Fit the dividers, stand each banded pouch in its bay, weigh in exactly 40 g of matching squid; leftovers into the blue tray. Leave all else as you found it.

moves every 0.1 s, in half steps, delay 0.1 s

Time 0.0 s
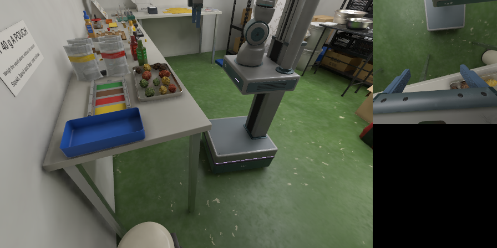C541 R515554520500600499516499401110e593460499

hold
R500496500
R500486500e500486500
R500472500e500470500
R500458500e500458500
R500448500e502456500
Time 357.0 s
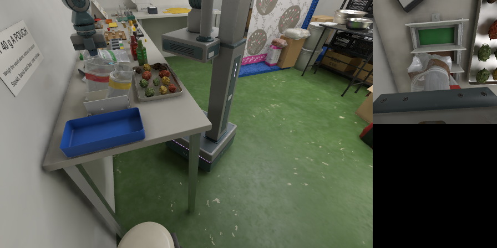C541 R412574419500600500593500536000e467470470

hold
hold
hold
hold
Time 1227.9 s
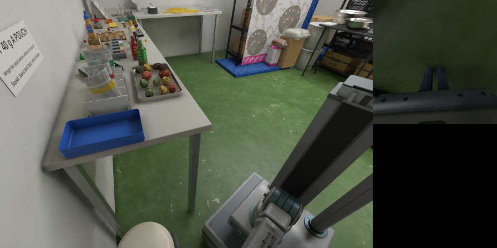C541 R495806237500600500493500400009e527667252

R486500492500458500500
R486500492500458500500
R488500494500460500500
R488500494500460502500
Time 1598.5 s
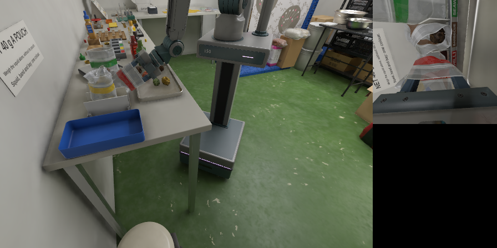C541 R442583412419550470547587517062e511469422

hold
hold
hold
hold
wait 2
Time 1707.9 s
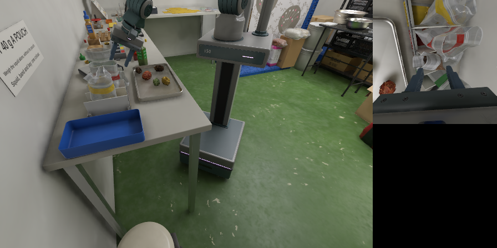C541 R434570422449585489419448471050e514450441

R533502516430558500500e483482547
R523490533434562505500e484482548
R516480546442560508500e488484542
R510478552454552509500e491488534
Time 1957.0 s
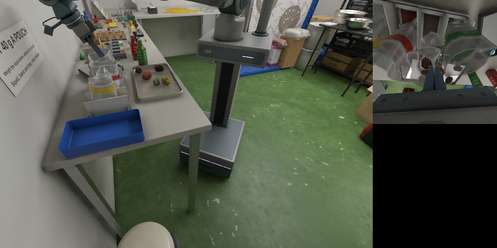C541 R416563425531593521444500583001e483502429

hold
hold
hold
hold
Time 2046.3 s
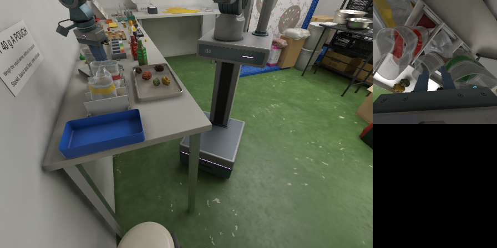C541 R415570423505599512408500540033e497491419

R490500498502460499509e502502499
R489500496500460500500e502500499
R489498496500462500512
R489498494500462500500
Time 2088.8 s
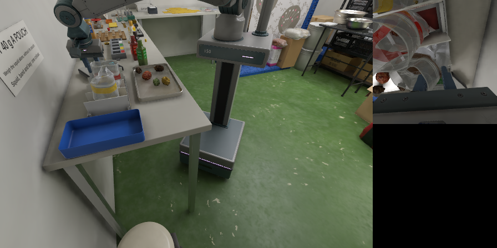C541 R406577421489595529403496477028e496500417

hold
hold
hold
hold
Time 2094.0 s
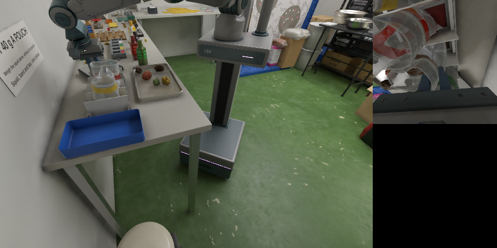C541 R409578422500594533402507480016e493503419

hold
hold
hold
hold
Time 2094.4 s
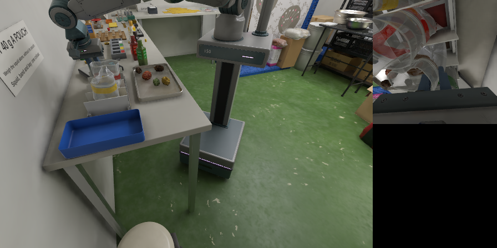C541 R409578422500594533402507480016e493503419

hold
hold
hold
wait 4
R503500501500502496500
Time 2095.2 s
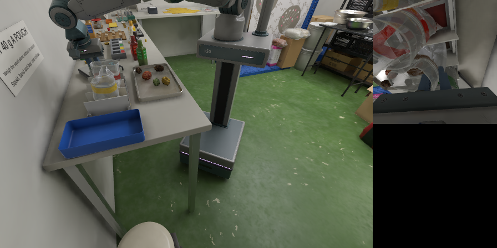C541 R409578422500594533402507480016e493503419

R505500502503504492500
R505500502504504489500
R507500501504504489500
R507498501504504489500
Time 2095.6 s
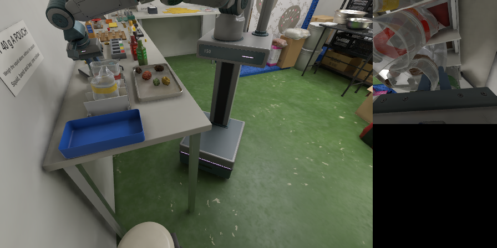C541 R409578422506594535402513483016e490505421

R506498504503504492500
R503500503502502495500
hold
hold
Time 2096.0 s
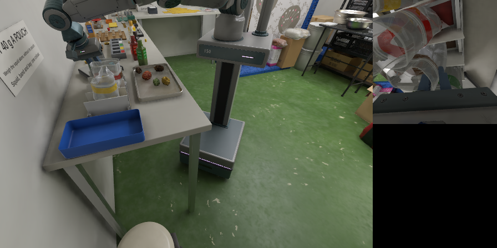C541 R410578423511592536403518485016e487507423

hold
hold
hold
hold
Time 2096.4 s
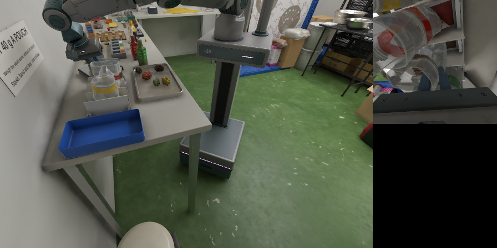C541 R410578423511592537403518485016e487507423

hold
hold
hold
R500500500500500500504
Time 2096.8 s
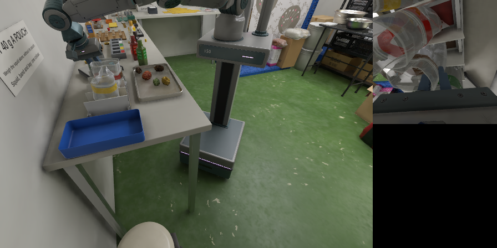C541 R410578423511592536403518485016e487507423

hold
R497498499500500500506
R496500500
R496500500500500500508
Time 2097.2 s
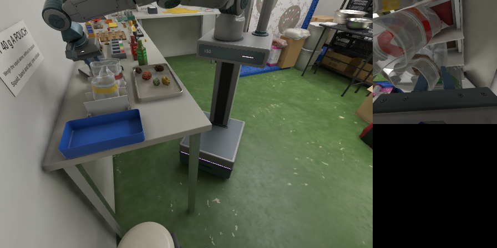C541 R410577422511592536403518485026e487507423

R496502500
R496500500500500500509
R494502501
R494502501
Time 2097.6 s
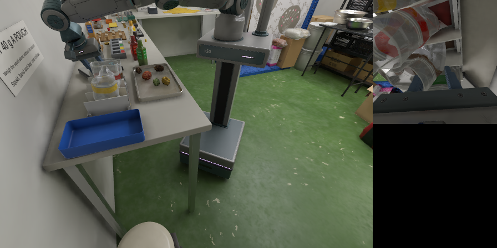C541 R409578422511592537403518485043e486508425

hold
hold
hold
hold
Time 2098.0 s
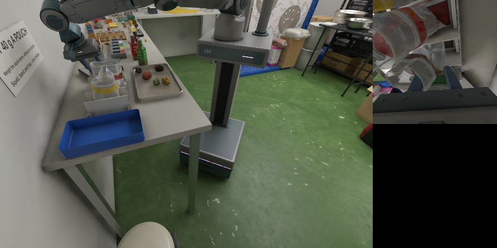C541 R408578423511592537403518485043e485509426

hold
hold
hold
hold
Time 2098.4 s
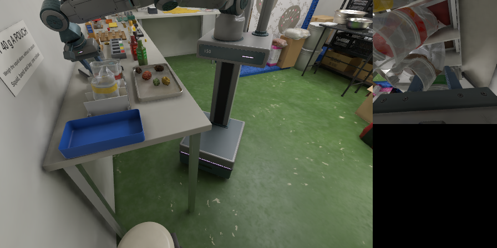C541 R408578423511592537403518485043e485509425

hold
hold
hold
hold
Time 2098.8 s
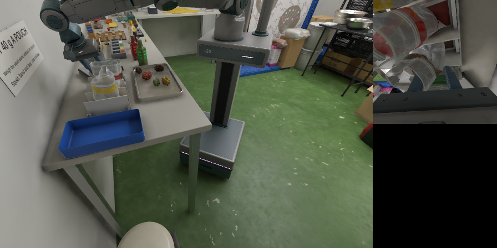C541 R408578423511592537403518485043e485509425

hold
hold
hold
hold
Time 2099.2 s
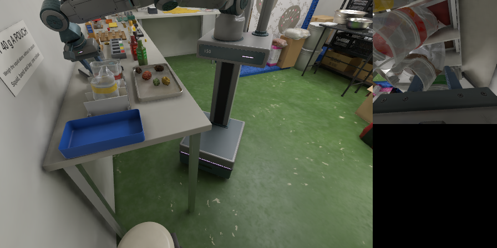C541 R408578423511592537403518485043e485509425

hold
hold
hold
hold
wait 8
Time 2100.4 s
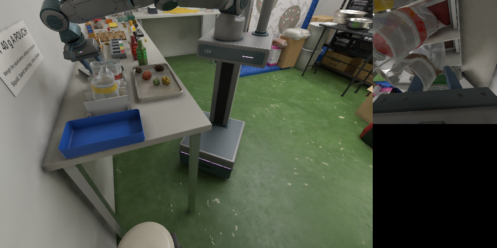C541 R408578423511592537403518485043e485509425

hold
hold
hold
hold
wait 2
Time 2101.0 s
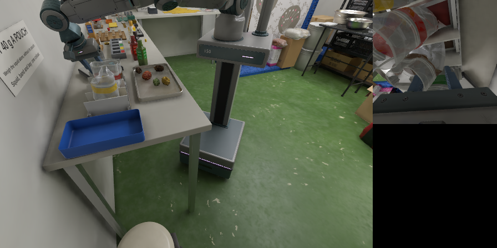C541 R408578423511592537403518485043e485509425

hold
hold
hold
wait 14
R499498498496496500506
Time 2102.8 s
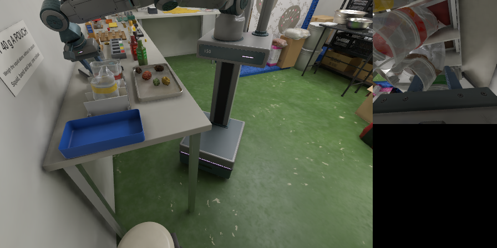C541 R408578423511592537403518485043e485509425

R501498497494492501512
R502496495492490501500
R502496495492488501506
R500494496492488501500
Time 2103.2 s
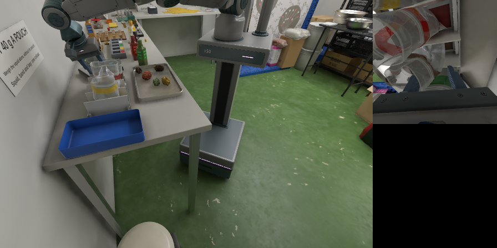C541 R408577422509594533404516479061e487507424

R499494494492490501506e515488489
R499494494492490501500
R500496496495490502500
R501496497496492502500
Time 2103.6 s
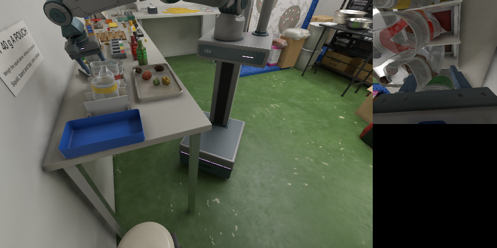C541 R408577421505596528405514471067e489504422

R501498497
hold
hold
hold
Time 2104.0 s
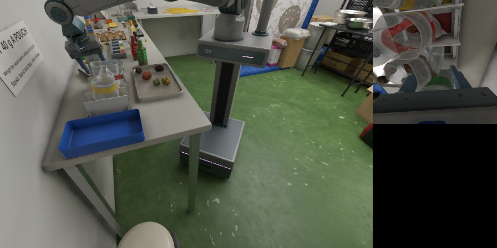C541 R409576420504596527406513468067e490502422

hold
hold
hold
hold
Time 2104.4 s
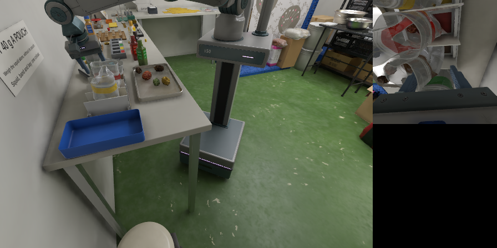C541 R408576420504596527406513468067e490502422

hold
hold
hold
hold
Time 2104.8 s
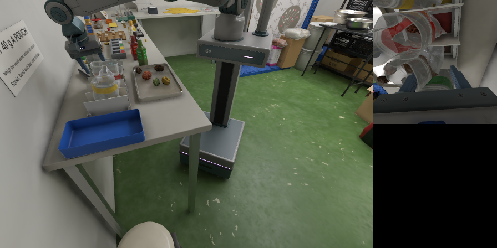C541 R408576420504596527406513468067e490502422

hold
hold
hold
hold
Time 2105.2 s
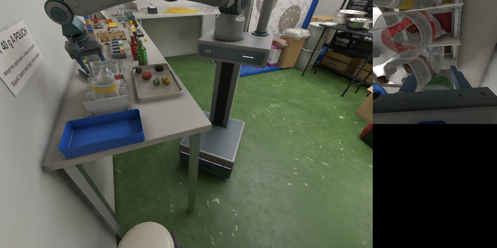C541 R408576420504596527406513468067e490502422

hold
hold
hold
hold
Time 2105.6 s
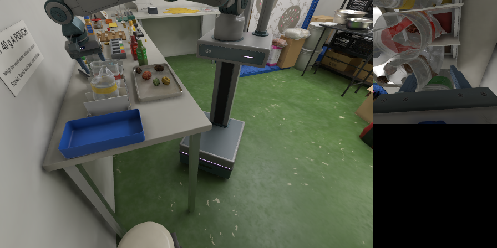C541 R408576420504596527406513468067e490502422

hold
hold
hold
hold
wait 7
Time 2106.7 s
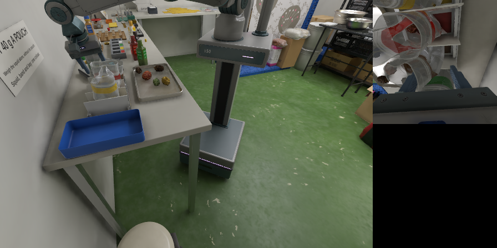C541 R408576420504596527406513468067e490502422

R500500500500500500503
R503498501498500501500
R504496500495500502503
R504492498
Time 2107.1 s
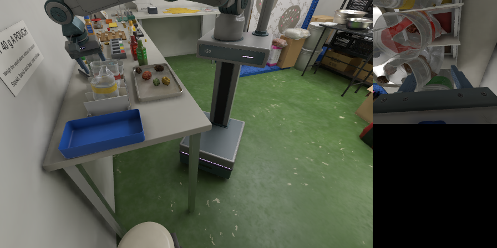C541 R409576421504596527406513468070e491502421

R504492498497498503503
R504494498498498505500
R505494498
R504494498499500503500
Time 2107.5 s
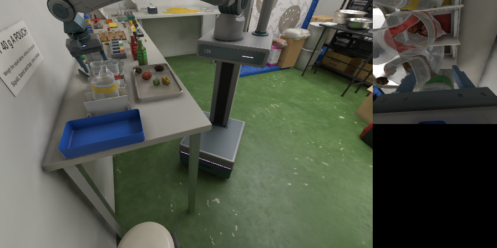C541 R409575420501597525406510467075e493498420

hold
hold
hold
hold
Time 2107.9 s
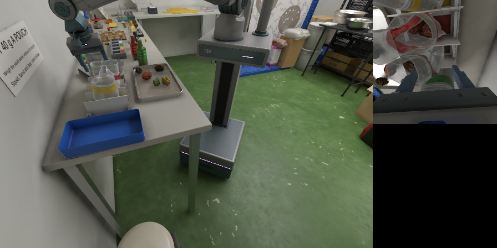C541 R410574420500597524406508467075e494497419

hold
hold
hold
hold
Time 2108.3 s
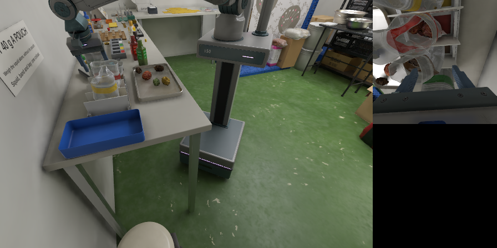C541 R410574420500597524406508467075e494497419

hold
hold
hold
hold
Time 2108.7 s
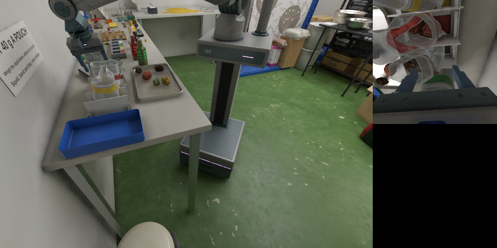C541 R410574420500597524406508467075e494497419

hold
hold
hold
hold
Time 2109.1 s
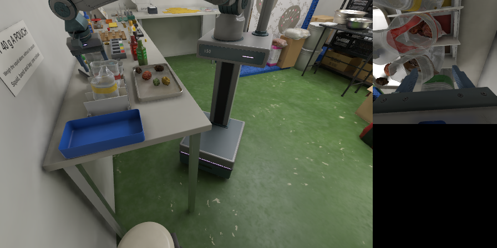C541 R410574420500597524406508467075e494497419

hold
hold
hold
hold
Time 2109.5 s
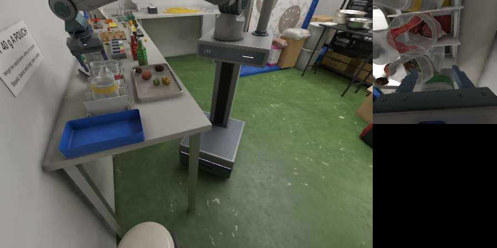C541 R410574420500597524406508467075e494497419

hold
hold
hold
hold
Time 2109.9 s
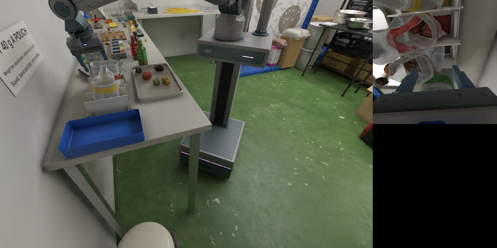C541 R410574420500597524406508467075e494497419

hold
hold
hold
hold
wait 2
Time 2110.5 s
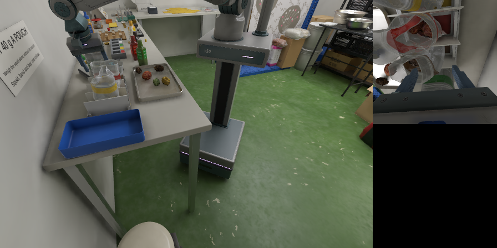C541 R410574420500597524406508467075e494497419

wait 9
R502496499
R507474495496500500500
R511448491490500502500
R518424492482504504500
R525416502478508505500
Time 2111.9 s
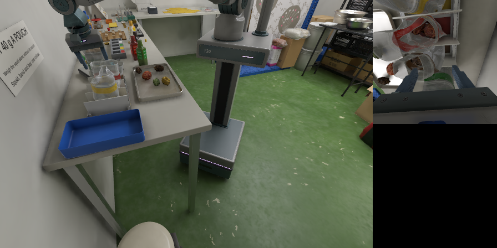C541 R411569419500598521406507467075e496493420

R542428525478512505500
R561448550484516503497
R578472569491518500500e562424508
R583488580495516498490e560436507
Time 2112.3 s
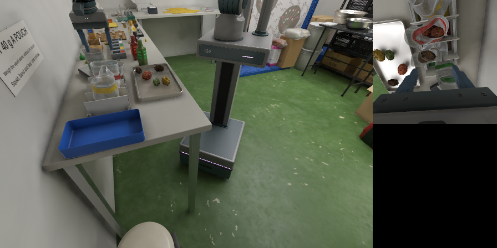C541 R419555424497600507403499474073e506475422

R582506584497516499500
R579518586499516498500
R572538584499516498500
R564556581499514498500
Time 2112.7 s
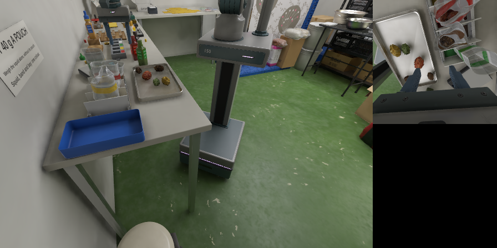C541 R436556440499600504401499485063e516463424

R557568580497514499500
R554572579497514499500e480500513
R553574577497514499500
R555574576497514499500
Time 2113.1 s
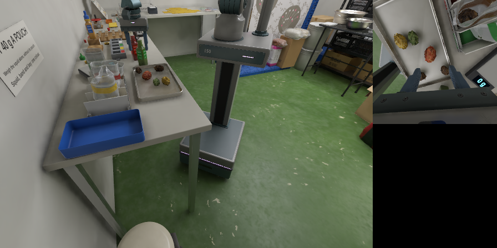C541 R448568457499600502400500496063e515460428

R553574577498514501500
R552570575498514501500
R546562565497512499500e447514529
R536550552497508499500
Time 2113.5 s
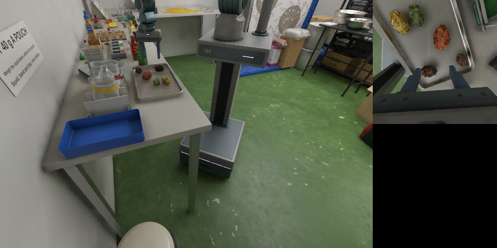C541 R460583472500600501400500505063e506461433

R520528531500504500500
R509510511
hold
hold
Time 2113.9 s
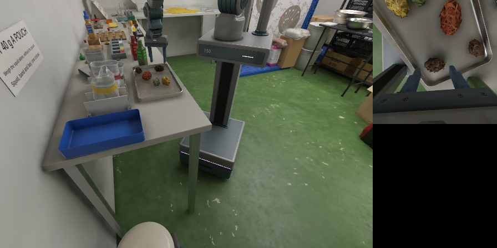C541 R465590479500600500400500509063e500463437

hold
hold
R498524501500502500497
R497548503
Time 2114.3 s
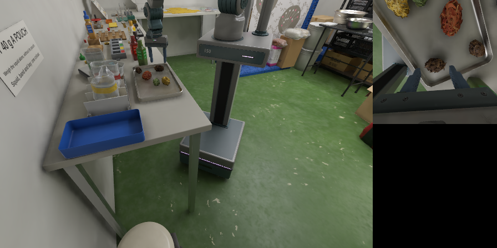C541 R465590479500600500400500509063e500463437

R498562505500502500500
R499554503498502501500
R501534502
hold
